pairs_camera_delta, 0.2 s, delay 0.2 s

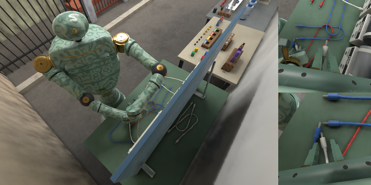R -81 175 1117, 2 2 100, 100 -8 -2, 30. L 27 118 920, 27 5 96, 90 35 -27, 12. Base. Camera 1859, -6 -51 -86

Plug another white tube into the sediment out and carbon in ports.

R: position x=+0 y=+0 z=+0 rotation rx=-0.1 ry=+0.2 rz=+0.0 grip=-1 | L: position x=+0 y=+0 z=+0 grip=-12 | base forward=+0 left=+0 turn_left=+0.0
